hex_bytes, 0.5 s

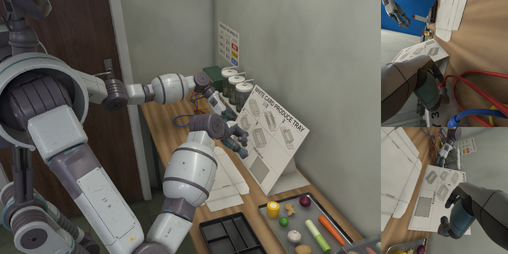R 164 732 1013, 68 73 -5, 12 -5 99, 16, tips 24 33 134, 26 84 135, 9 54 93. L 158 892 1477, 67 74 9, -14 1 99, 3, tips 23 -41 132, 27 -73 135, 9 -54 79. Base. Camera 1730, -3 53 85, 100 6 0

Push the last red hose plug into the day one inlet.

800800800800800800DE18008008008008008008008008007C37D5834800800800FFF8008268137F97E78118007E37F8800802803
